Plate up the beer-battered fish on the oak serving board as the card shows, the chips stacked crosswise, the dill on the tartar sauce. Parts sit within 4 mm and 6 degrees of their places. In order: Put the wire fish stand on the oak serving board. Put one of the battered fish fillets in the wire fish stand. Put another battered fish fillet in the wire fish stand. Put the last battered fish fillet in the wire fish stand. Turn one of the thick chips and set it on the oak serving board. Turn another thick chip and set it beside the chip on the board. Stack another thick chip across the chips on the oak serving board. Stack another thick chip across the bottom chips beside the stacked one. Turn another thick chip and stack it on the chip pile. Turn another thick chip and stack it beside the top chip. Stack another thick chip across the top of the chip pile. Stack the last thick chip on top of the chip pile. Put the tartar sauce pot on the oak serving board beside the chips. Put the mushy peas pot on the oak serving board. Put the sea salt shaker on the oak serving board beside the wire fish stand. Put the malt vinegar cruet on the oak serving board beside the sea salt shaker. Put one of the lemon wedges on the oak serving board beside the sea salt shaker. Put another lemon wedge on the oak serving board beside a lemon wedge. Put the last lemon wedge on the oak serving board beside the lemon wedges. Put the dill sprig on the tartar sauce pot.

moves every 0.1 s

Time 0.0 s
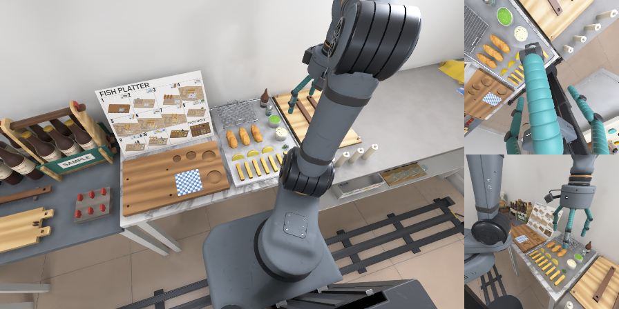C556 R570624377500600501597500526128e552539321

R500500500500500500460
R496502503500501500460
R491505507500504500460
R482510514500509500460
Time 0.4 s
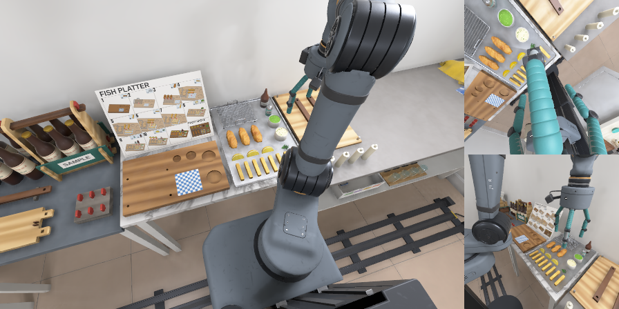C556 R567626379499600500598500521111e551540323

R473514520500516500460
R468516523500522500460
R467517524501526499460
R467517524501527499460
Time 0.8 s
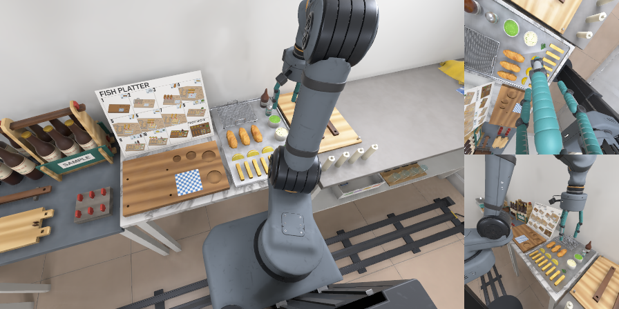C556 R554633389500600500599500487075e545542332

R467517524501528500460
R467518525501528500460
R468518525501528500500
R467517524501527500500
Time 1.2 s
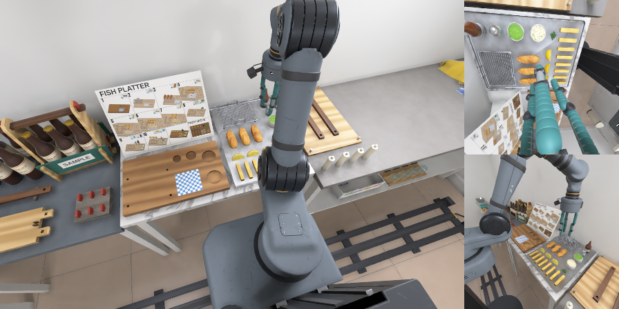C556 R539641400500600499584500446039e537546344

R467517525501528500500
R467519525501528500500
R467521525502528500500
R470523523502528500500
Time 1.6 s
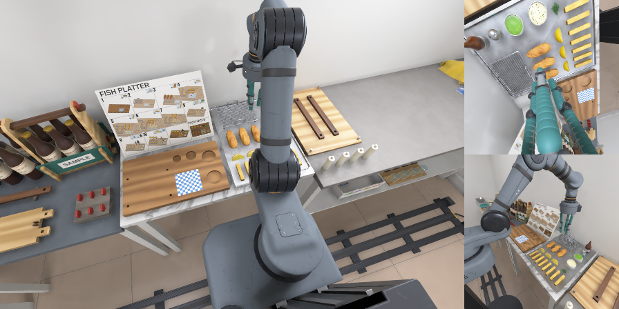C556 R525650411500600499555500416030e528554355

R473524520501527500500
R475531519501523500500
R477540518501515500500
R482544515501508500500
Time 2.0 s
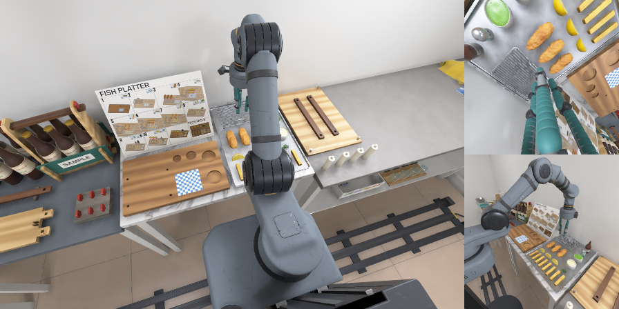C556 R514665419500600499528499404030e520565365

R489543510
R495535505
R498522502
R500511500
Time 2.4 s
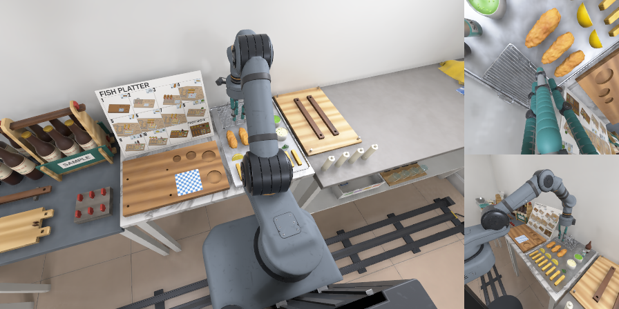C556 R512679421500600499526499404030e517574371

hold
hold
hold
hold
R501508500
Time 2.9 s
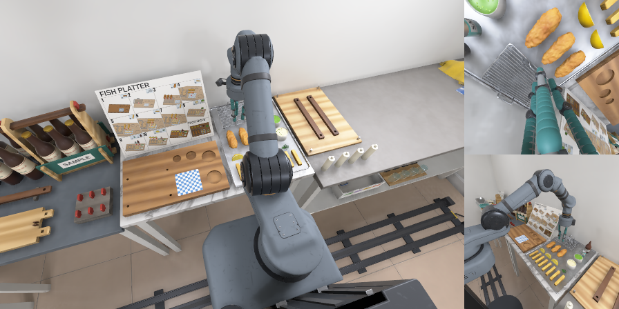C556 R512679421500600500526500404030e517574371

R501515501501500500500
R500518501
R500517500
R500515500
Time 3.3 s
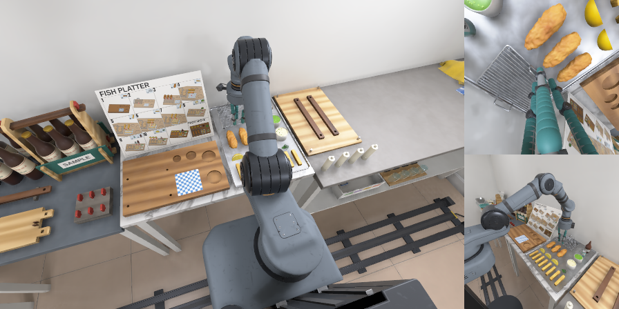C556 R512686421500600500526500404030e517578373

R500510500
R500505500
hold
hold
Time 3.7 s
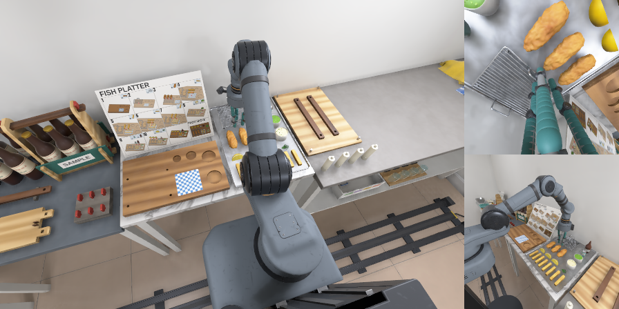C556 R512689421500600501526500404030e517579373

R499500500500500500469
hold
hold
hold
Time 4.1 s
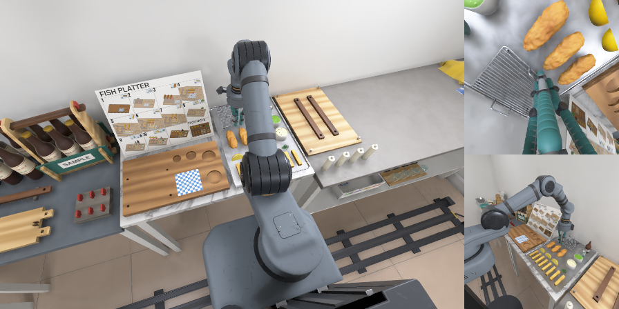C556 R512689421500600500526500404011e517579373

hold
hold
hold
R501498500
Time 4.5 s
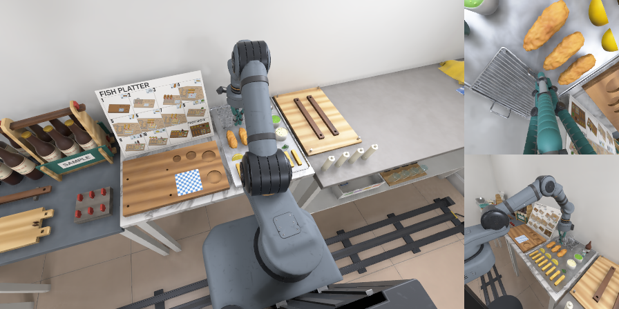C556 R512689421500600500526500404007e517579373

R501490500
R502481496
R506475481
R512474464
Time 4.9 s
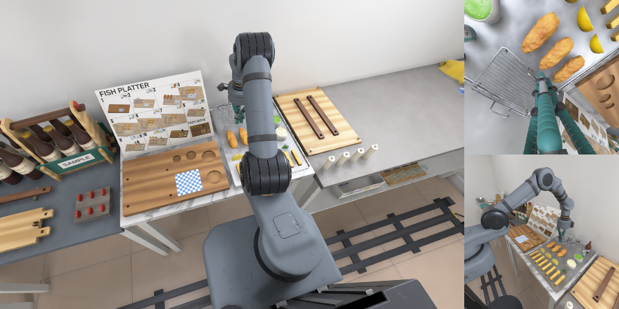C556 R514681415500600501526501404007e517572369

R515482450499500500500
R515492442
R508497439
R497498438
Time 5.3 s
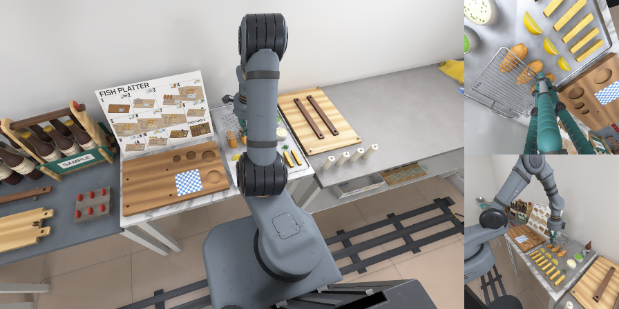C556 R518677390500600501526502404007e519557356

R483499441497500499500
R470499446
R460499453
R453499459
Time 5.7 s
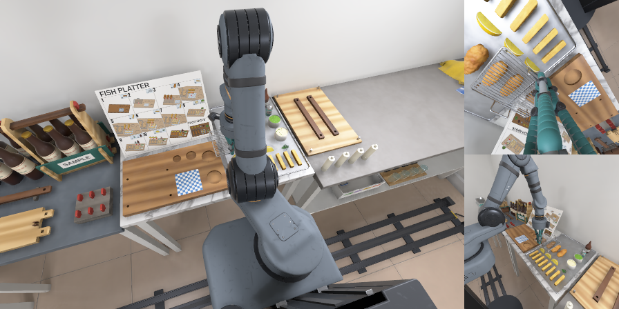C556 R504676368501600500526499403007e510550344

R449500464
R447500468499500500500
R446499469
R445499469
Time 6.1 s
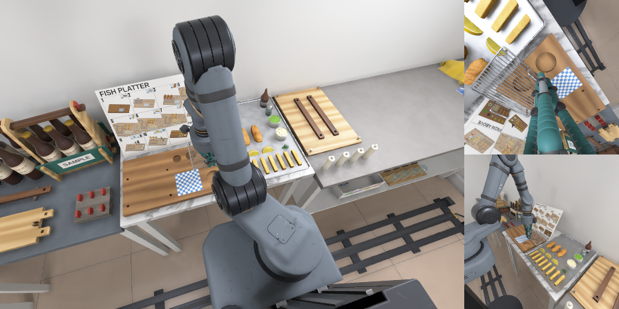C556 R480676354501600499526498403007e492549333

R446499469499500501500
R446499470
R446500470
R446500470
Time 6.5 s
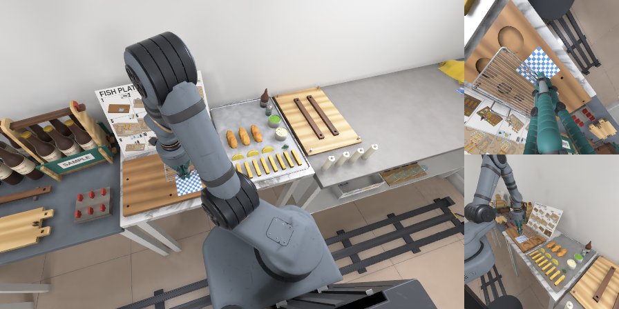C556 R456676341501600497526497403007e476550322

R446499470500500500500
R447499470
R446499470
R448501471
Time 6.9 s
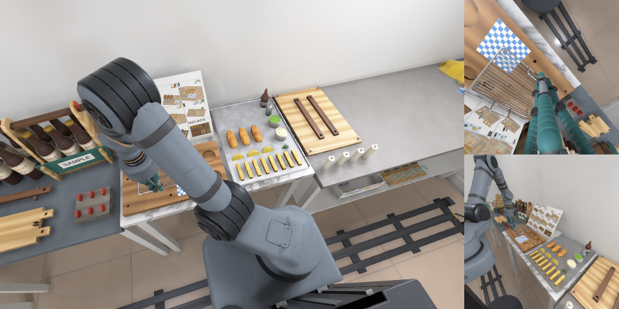C556 R435676329502600497526497403007e462554311

R456506475499500501500
R467511482
R483513491
R496511498
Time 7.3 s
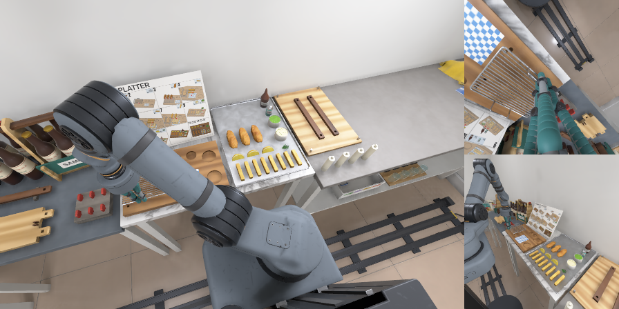C556 R420680321502600496526496403007e452560306

R501506501
hold
hold
hold
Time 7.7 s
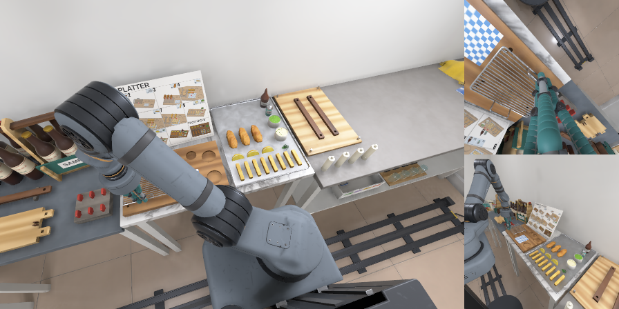C556 R420682321501600496526496403007e452561307

hold
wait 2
R499505500501500501500
R498510499501501501500
R498510498
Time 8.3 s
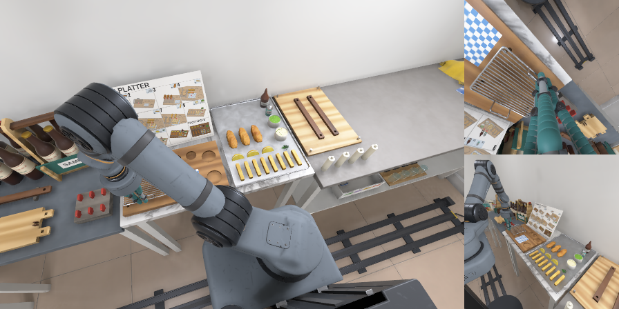C556 R420684321501600497525497403007e450562307

R499507499
R500505500
R501504500
R500503500
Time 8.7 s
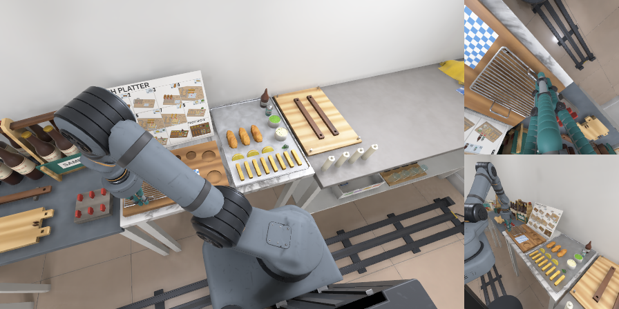C556 R420687320501600497525497403007e449564307

hold
hold
R500500500
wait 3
R500500500500500500522
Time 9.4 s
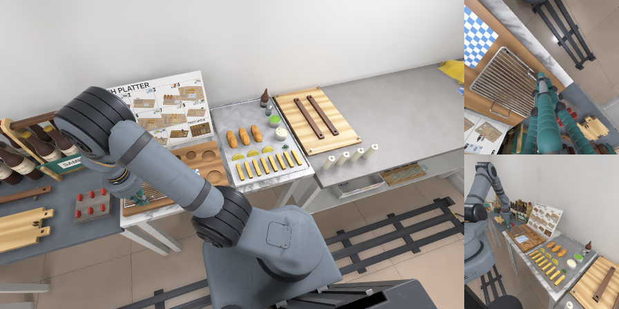C556 R420687320500600497525497403007e449564307

hold
hold
hold
hold
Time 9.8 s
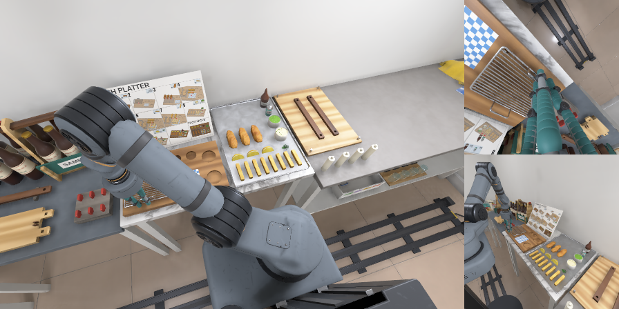C556 R420687320501600497525497403026e449564307

hold
hold
hold
R500491500500500500534
R502482503500499500500
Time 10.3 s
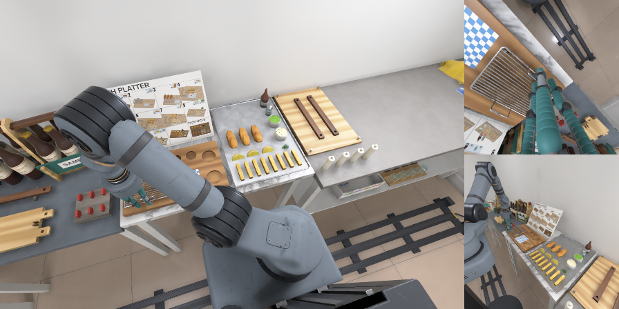C556 R420685320500600497525497403030e450563307

R514477513500494500500
R527477525500488500500
R537485537500482500500
R544495543500477500500
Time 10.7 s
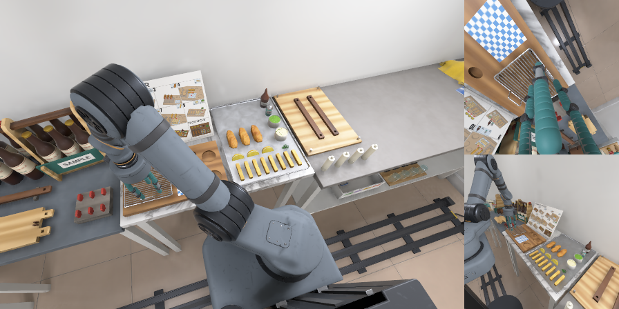C556 R430676331500600498541498409060e460556312

R546500544500474500500
R546501543500473500500
R546500544500473500500
R546500544500473500500
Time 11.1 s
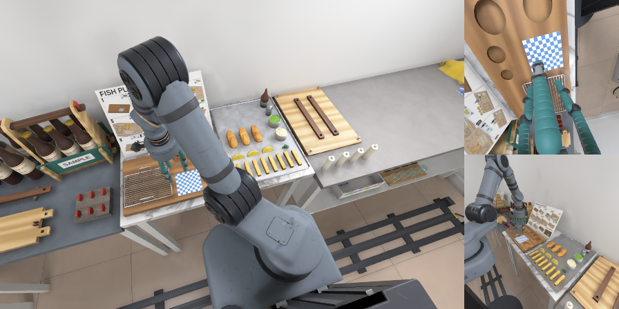C556 R451676350500600498574498432063e474553327

R546501545500473500500
R546501544501473500500
R546501544501473500500
R546501544501473500500
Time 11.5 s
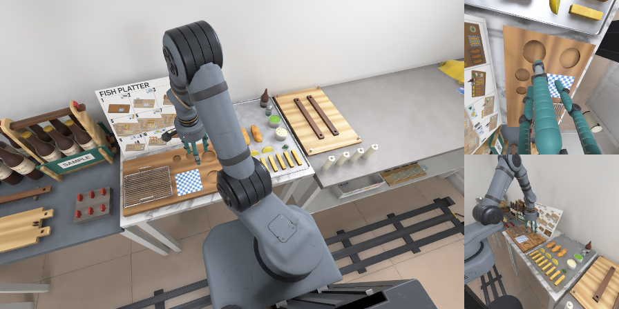C556 R472677369500600499595499468063e489554341

R546501544500473500500
R546500545501473500500
R546501545501474500500
R544503543501476500500
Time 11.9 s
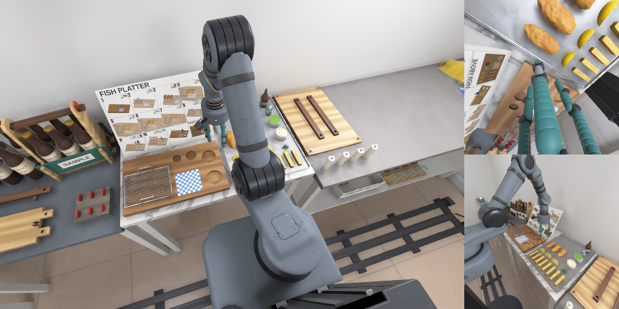C556 R492677389500600500600500508063e504557353

R538511537500482500500
R530518528500488500500
R516518516501493500500
R505514506
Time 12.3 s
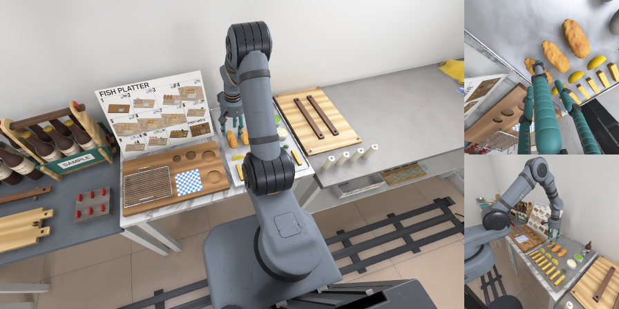C556 R506683401500600499596501528063e513564363

R500507500
R499502499
hold
hold
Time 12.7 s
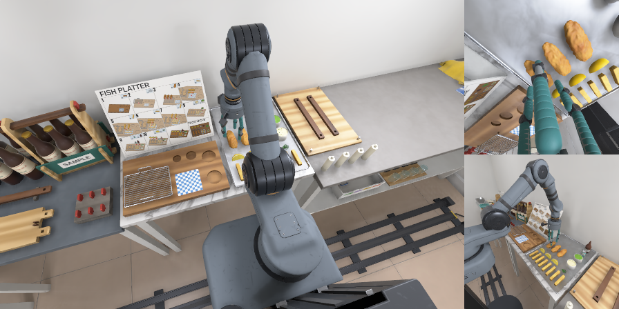C556 R506685401500600500596500529063e513565364

hold
R500507500
R500514499500501500500
R500517500
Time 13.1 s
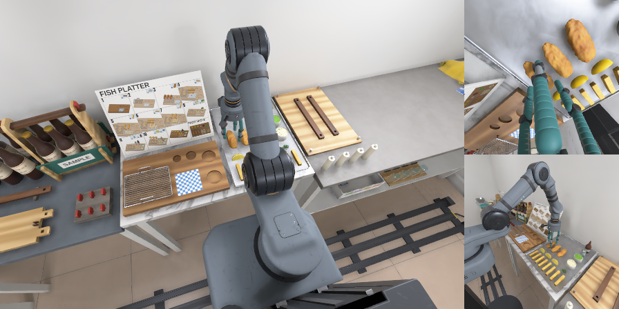C556 R506689401500600500596500528063e513567366

R500517500
R500514500
R500510500
hold
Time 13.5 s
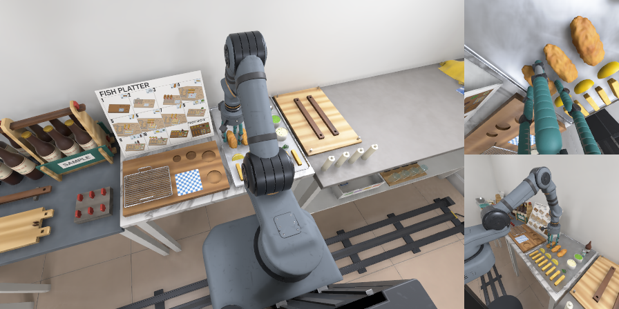C556 R506695401500600500596500528063e512571369

R500501500
hold
hold
R500500500500500500482
hold
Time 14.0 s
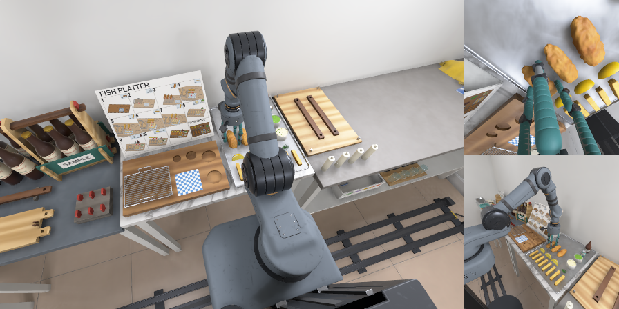C556 R506695401500600500596500528061e512572369

hold
hold
hold
R500499500
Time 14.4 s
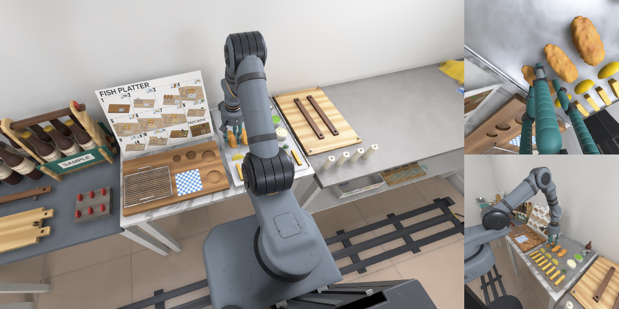C556 R506695401500600500596500528050e512572369

R498491499500500500494
R494483495
R480482483
R466485471
